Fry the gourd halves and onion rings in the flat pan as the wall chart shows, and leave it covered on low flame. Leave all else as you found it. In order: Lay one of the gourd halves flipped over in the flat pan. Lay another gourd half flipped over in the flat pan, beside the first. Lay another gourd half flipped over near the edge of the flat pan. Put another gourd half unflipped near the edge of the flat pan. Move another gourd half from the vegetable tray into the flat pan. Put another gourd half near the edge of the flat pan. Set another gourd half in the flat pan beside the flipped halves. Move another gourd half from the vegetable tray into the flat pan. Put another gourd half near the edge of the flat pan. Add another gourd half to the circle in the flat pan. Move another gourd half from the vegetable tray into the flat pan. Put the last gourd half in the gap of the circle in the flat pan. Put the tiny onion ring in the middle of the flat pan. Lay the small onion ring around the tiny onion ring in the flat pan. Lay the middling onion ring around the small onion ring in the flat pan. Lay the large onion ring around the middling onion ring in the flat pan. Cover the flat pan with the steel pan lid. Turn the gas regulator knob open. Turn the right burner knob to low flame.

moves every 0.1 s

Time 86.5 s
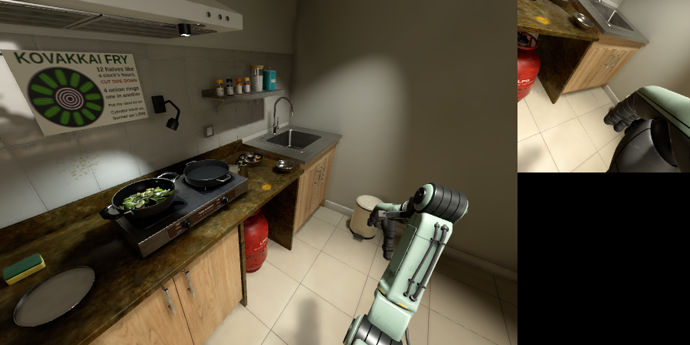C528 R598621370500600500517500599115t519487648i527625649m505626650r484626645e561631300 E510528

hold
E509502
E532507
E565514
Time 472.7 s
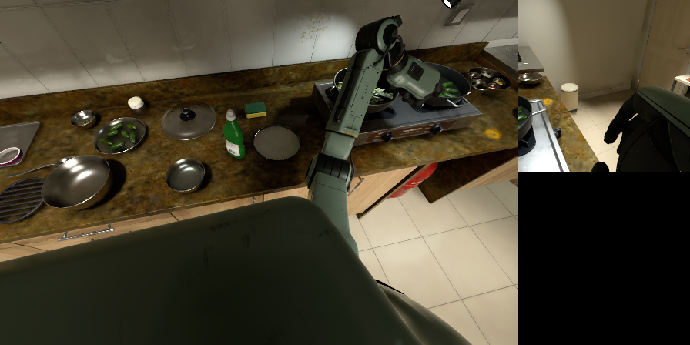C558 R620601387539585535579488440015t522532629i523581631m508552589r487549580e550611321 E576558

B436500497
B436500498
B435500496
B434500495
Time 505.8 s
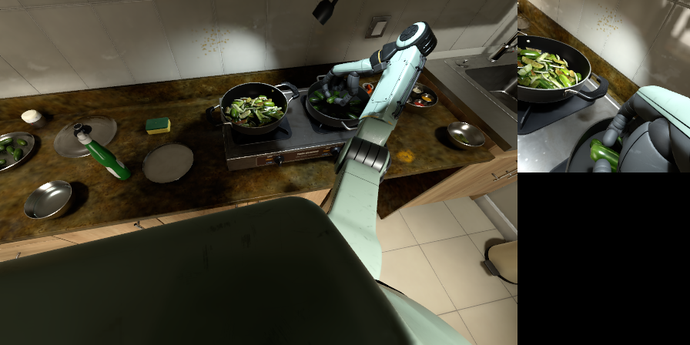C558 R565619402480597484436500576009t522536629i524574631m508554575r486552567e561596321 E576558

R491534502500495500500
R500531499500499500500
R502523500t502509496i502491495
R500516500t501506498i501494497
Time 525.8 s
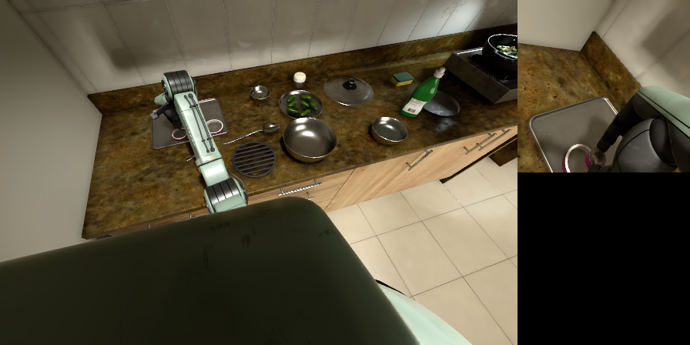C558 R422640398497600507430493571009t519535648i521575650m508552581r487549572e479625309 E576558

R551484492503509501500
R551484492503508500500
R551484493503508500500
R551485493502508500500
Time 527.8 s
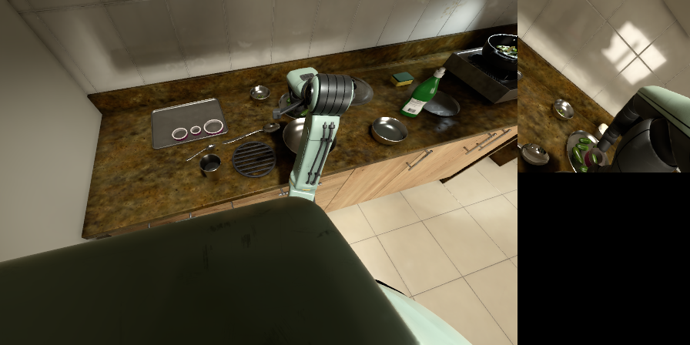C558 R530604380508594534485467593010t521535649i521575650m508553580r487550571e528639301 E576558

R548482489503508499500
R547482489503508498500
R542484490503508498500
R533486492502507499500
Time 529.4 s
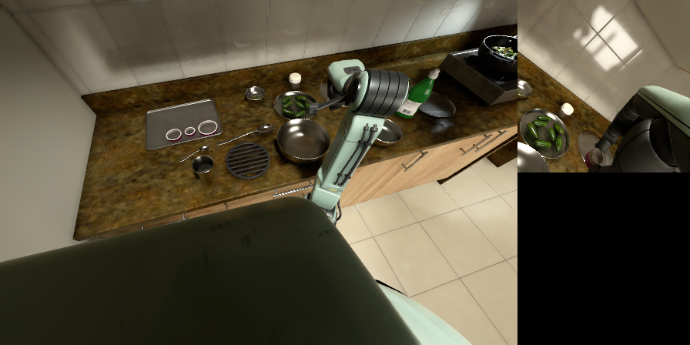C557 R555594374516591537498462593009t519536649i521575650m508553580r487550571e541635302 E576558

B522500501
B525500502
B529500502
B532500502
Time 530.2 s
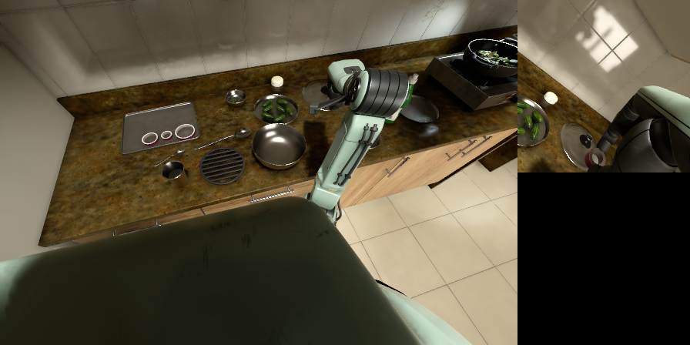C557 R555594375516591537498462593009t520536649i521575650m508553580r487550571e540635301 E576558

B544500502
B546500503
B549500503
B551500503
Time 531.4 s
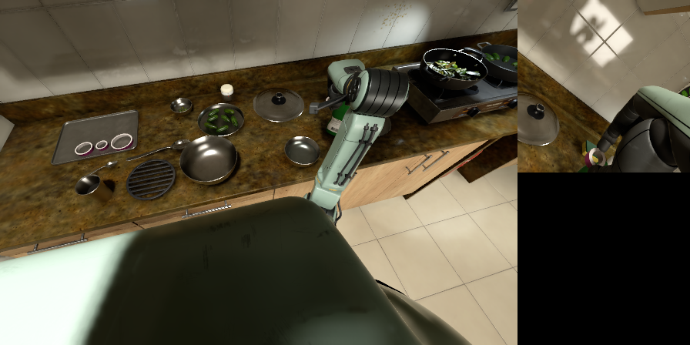C558 R555594374516591537498462593009t520536649i521575650m508553580r487550571e539635301 E576558

B564500504
B566500503
B566500503
B567500504
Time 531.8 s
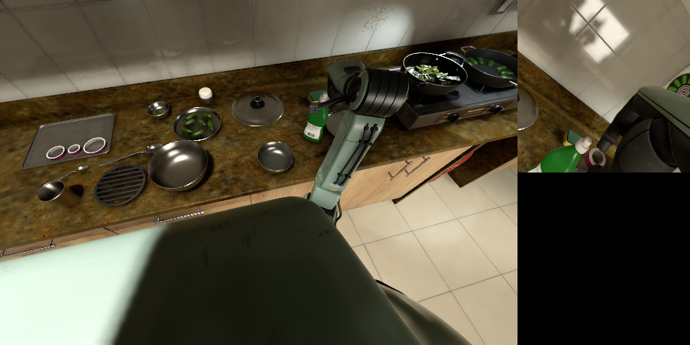C558 R555594374516591537498462593009t520536649i521575650m508553580r487550571e538635301 E576558

Rt502505499i500495499 B567501504
B568501504
B568500502
B568500501
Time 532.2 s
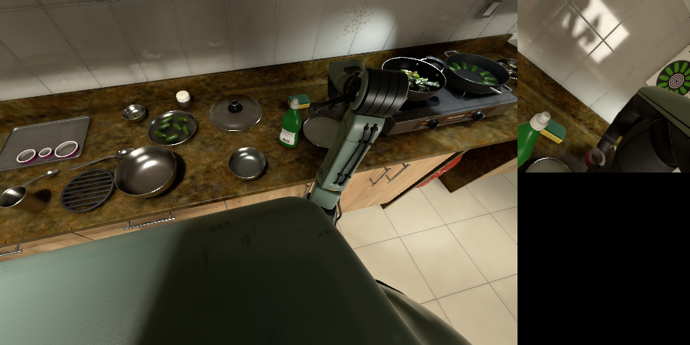C558 R555594374516591537498462593010t521535649i521575651m508553580r487550571e538635301 E576558

B568500503
B568500504
B567501504
B567501504
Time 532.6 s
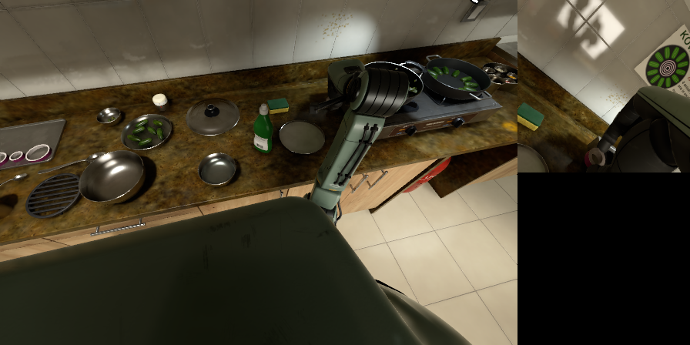C558 R555594374516591537498462593010t521535649i521575651m508553580r487550571e542635302 E576558

B566500502
B566500501
B565500503
B564500504
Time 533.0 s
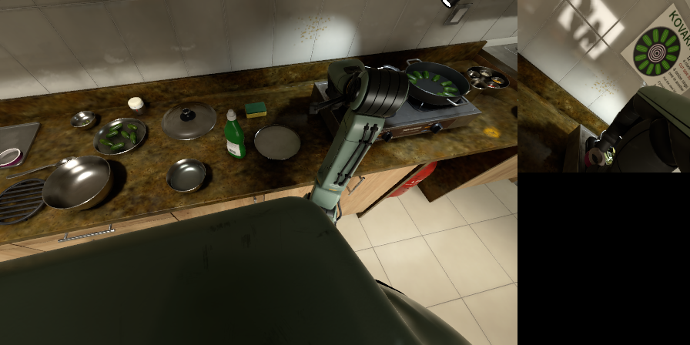C558 R555594375516591537498462593010t521535649i521575651m508553580r487550571e538635301 E576558

Rt500505499 B562500504
B561500504
B560500503
B559500503
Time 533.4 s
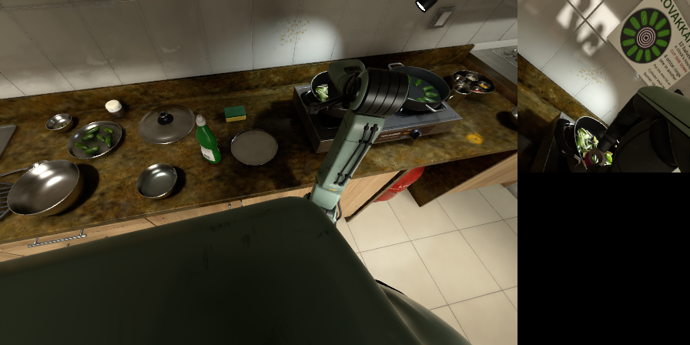C558 R555594374516591537498462593009t521536649i521575651m508553580r487550571e539635301 E576558

B557501503
B555501503
B553500501
B552500501
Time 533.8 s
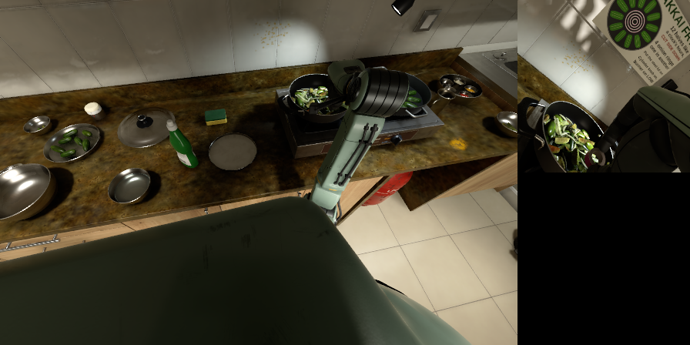C558 R555594374516591537498462593009t521536649i521575651m508553580r487550571e542635302 E576558

Rt499505499 B550500502
B547500503
B544500502
B542500503
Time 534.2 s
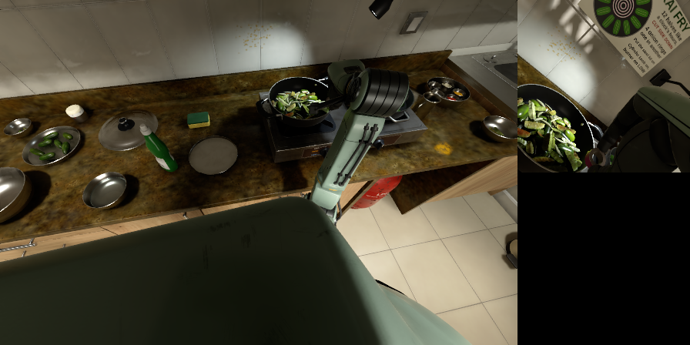C558 R555594374516591537498462593009t519536649i521575651m508553580r487550571e540635301 E576558

B540500502
B538500502
B535500502
B532500502
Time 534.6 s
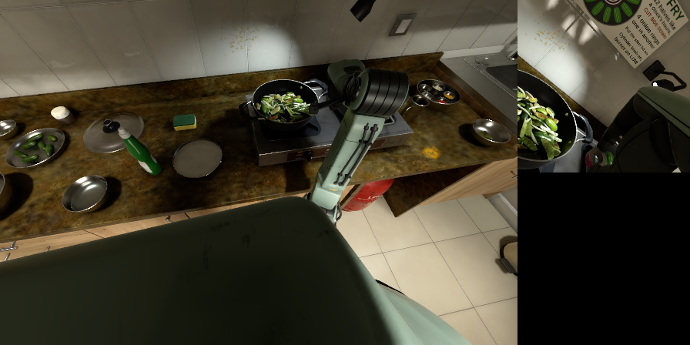C558 R555594374516591537498462593009t519536649i521575651m508553580r487550571e540635301 E576558

B529500502
B527500501
B524500501
B521500501
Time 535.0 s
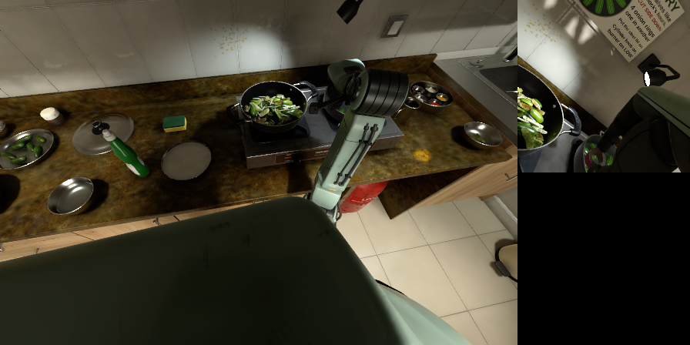C558 R555594374516591537498462593009t519536649i521575651m508553580r487550571e540635302 E576558

B518500501
B515500501
B512500501
B508500500
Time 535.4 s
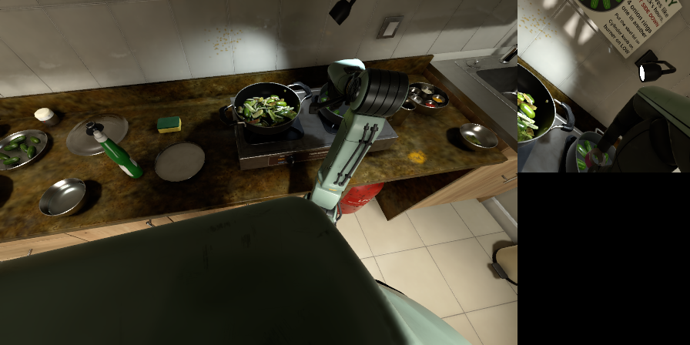C558 R555594374516591537498462593009t519536649i521575651m508553580r487550571e541635302 E576558

B505500500
B503500500
hold
hold
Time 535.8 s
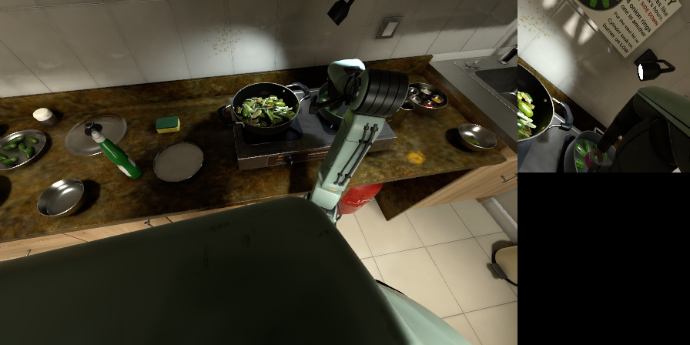C558 R555594374516591537498462593009t519536649i521575651m508553580r487550571e542635302 E576558

hold
R511506513497501501500
R522512527493501503500
R529516536491501504500
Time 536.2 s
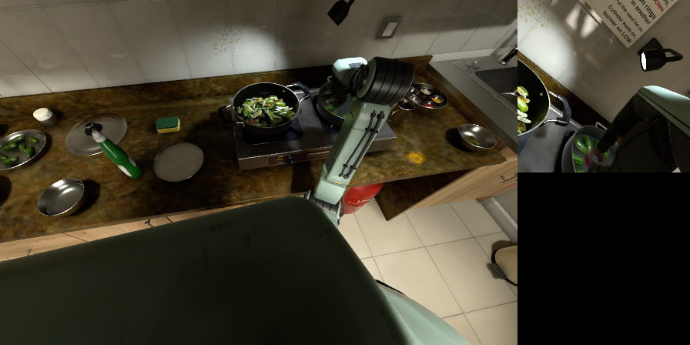C557 R561598382513594531500469595009t519536649i521575651m508553580r487550571e544632304 E576558

R532518539491502505500
R531517538491502504500
R530516535491502504500
R528515534492502504500
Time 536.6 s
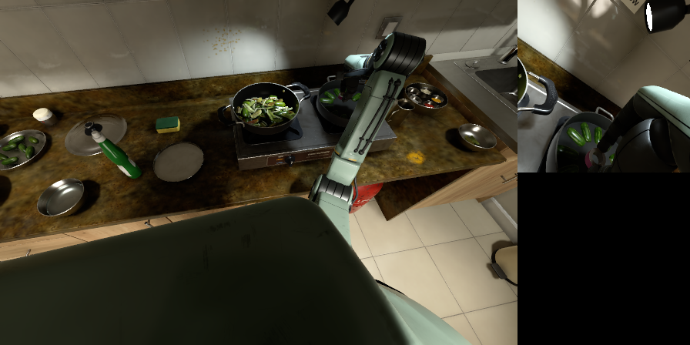C557 R574606398507599515505484599009t519536649i521575651m508553580r487550571e550623310 E576558

R527514532493502503500
R526514530494502502500
R525514528494502503500
R522516525495502503500
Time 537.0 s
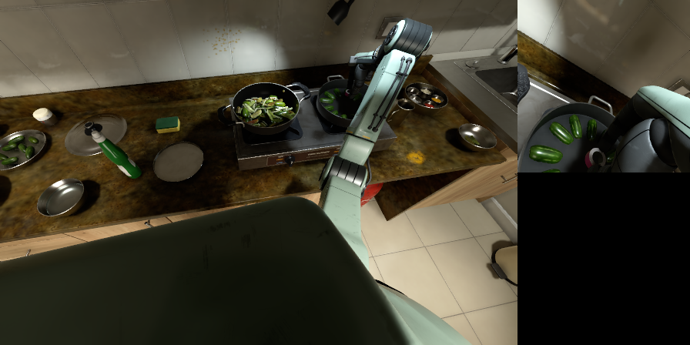C558 R585612410502600504508496600009t519536649i521575651m508553580r487550571e555610316 E576558

R521519523495502502500
R516523518497501501500
R508528509
R502529502
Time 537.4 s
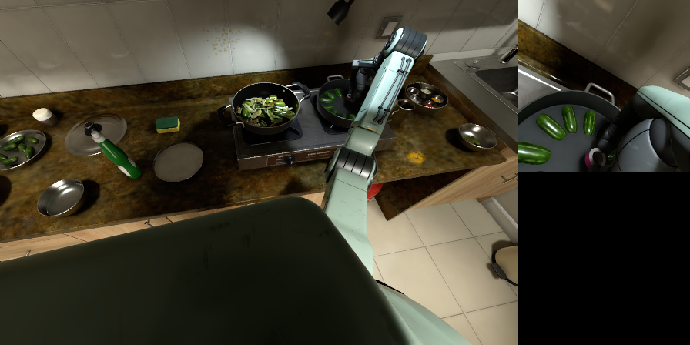C558 R590623416500600499509501600009t519536649i521575651m508553580r487550571e557604318 E576558

R500524500
R500517500
R499513500500500500500
R499508500
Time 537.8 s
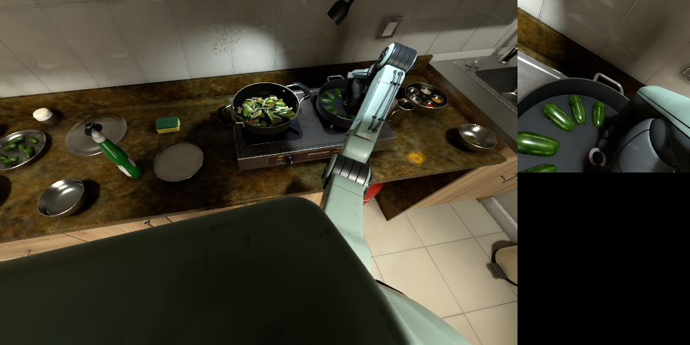C558 R590630416500600500509500600009t519536649i521575651m508553580r487550571e556609316 E576558

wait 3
Rt500502499i500497499
Rt500501500i500499500
Rt500499500i500501500
hold
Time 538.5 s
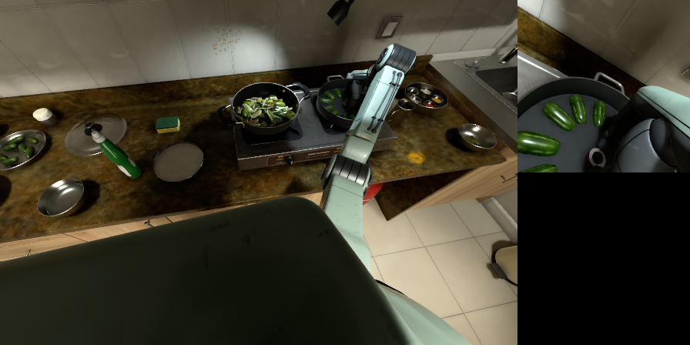C558 R590631416500600500509500600011t519535649i521576651m508553580r487550571e556609316 E576558

Rt500499500i500501500
Rt500499500i500502500
Rt500495500i499506500
Rt500492500i499509499m500499504r500499504
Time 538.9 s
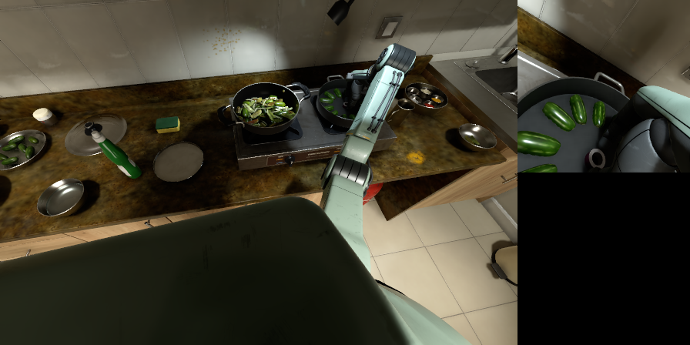C558 R590631416500600500509500600016t519531649i520580651m508553580r487550571e556609316 E576558

Rt500490500i499510499m500498505r500499506
Rt500489500i499510500m500498505r500499506
Rt500493500m500499504r500499505
Rt500497500i500504500m500501505
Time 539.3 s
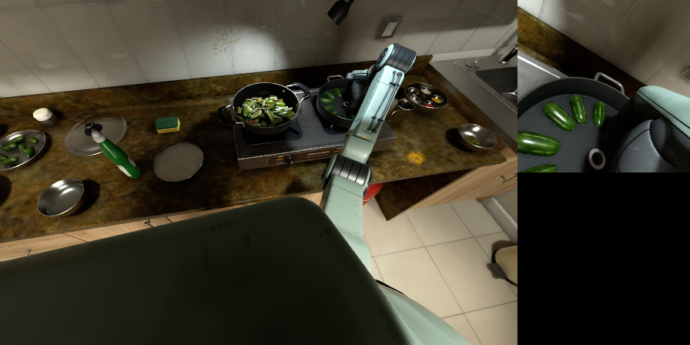C558 R590631416500600500509500600032t519520649i519591650m508551586r487549578e556609316 E576558

hold
Rr500500501
R500497499
R500490499
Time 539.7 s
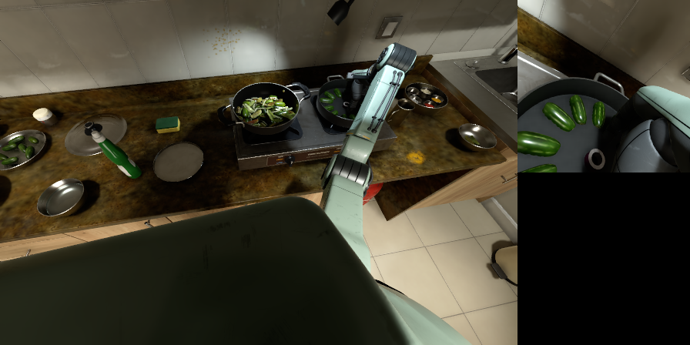C558 R590630416500600500509500600033t519520649i520592650m508552589r487548580e556609316 E576558

R501482500
R500476500
R498470497501500499500
R496462493503500498500
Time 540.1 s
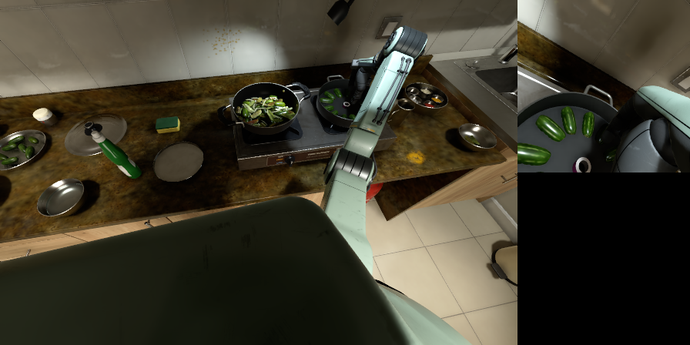C558 R590618415501600502509498600033t519520649i520592650m508552589r487549580e557605318 E576558

R493460488506500497500
R489466482509500496500
R487472479510500495500
R486473477511500495500
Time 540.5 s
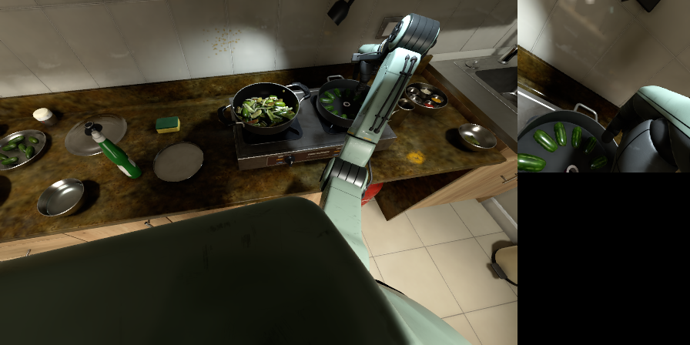C558 R586603408508598516508483598033t519520649i519592650m508552589r487549580e556611316 E576558

R484470475512500494500
R484470473512500493500
R485472476511500494500
R488478481509500496500
